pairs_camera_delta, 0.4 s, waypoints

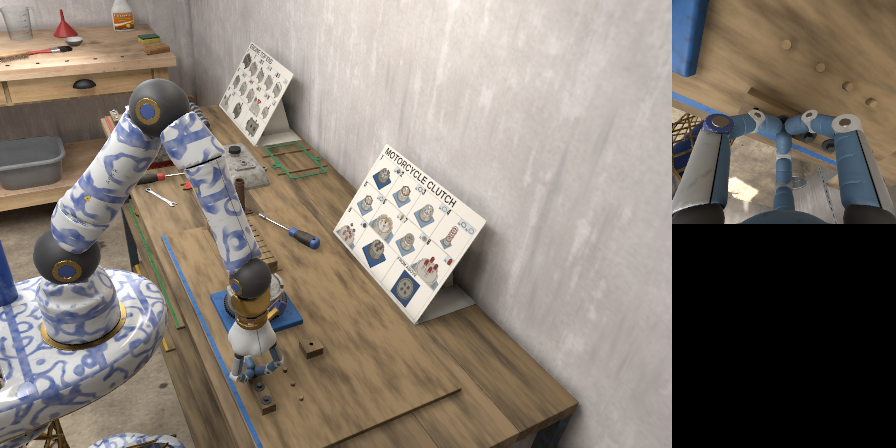R -169 304 1116, -7 83 55, 47 51 -72, 5, tips 0 -11 132, 9 5 132, -8 4 132. Base. Camera 919, 7 -83 -56

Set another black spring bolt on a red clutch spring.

position x=+1 y=-17 z=-11 grip=-5 thumb thumb_x=+0 thumb_y=+5 thumb_z=-3 index index_x=-7 index_y=-5 index_z=-5 middle middle_x=+8 middle_y=-4 middle_z=-5 | base forward=+0 left=+0 turn_left=+0.0
